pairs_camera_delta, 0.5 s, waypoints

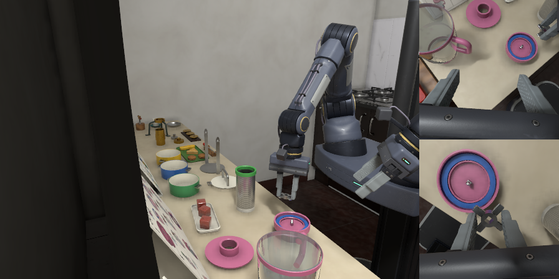R 235 166 950, -4 97 22, -90 -13 42, 33. L 345 100 705, -56 69 46, 36 -30 88, 80. Base. Camera 572, -3 -95 -31

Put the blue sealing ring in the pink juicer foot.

R: position x=+9 y=+46 z=-43 rotation rx=+4.8 ry=-0.7 rz=-4.0 grip=-7 | L: position x=+3 y=-5 z=-9 rotation rx=+0.9 ry=-0.4 rz=+1.2 | base forward=+0 left=+0 turn_left=+0.0
